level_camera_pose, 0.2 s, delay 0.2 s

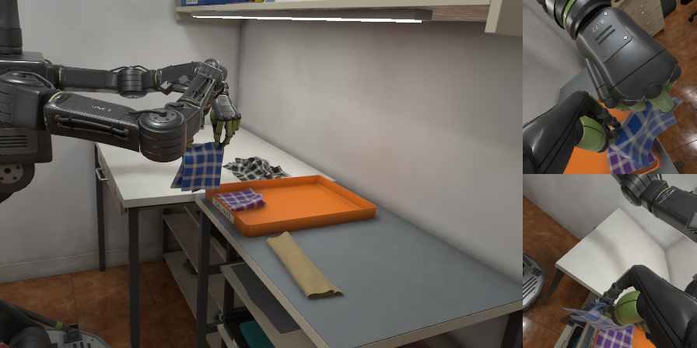R -187 319 1237, 0 100 1, -45 -1 89, 0, tips 14 34 125, 24 47 125, 8 50 125, -10 43 56, -22 42 51. L -99 322 1284, 0 100 -1, -46 1 89, 0, tips 17 -35 125, 25 -48 125, 3 -47 125, -10 -43 56, -22 -42 51. Base. Camera 1318, 2 30 95, 100 -7 0
R453580559500600501455499589000t500500500i500500500m500500500r500500500l500500500 L475581571500600499454501589000t500500500i500500500m500500500r500500500l500500500 B500500500

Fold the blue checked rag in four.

R453580560500600501455499589000t503527490i496491496m497491495r499500500l501499500 Lt501478492i495511495m502508495 B501486501
